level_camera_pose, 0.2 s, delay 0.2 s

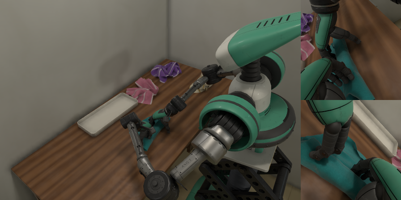R 18 911 896, 5 100 -1, -88 5 48, 87, tips 15 -4 125, 21 97 125, 4 98 126, -13 98 121, -28 97 106. L -58 883 790, -5 100 -7, -49 -9 -87, 50, tips 14 -14 124, 21 -78 125, 4 -79 125, -13 -80 122, -28 -82 109. Base. Camera 1708, -2 62 78, 100 4 0
R504728474505600499412505548087t500500500i500500500m500500500r500500500l500500500 L485721447495600493451491413050t500500500i500500500m500500500r500500500l500500500 B500500500

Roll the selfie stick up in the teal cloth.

R504728474505600499412505548086i500501500l500501500 L482721449495600492451490413051t500501500i500498500m500499500
